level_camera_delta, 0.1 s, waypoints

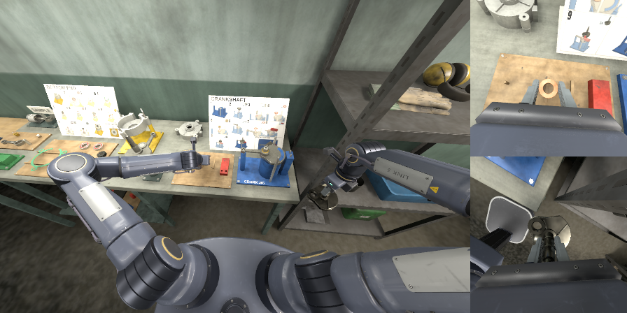R 358 555 278, 0 100 0, 88 -1 48, 23. L -173 653 508, 3 78 63, 100 0 -5, 39. Base. Head 4 51. Camera 997, 0 78 63, 100 0 0

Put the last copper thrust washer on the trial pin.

R500497500500500499477 L506477498499499500492 B500500500 E500499
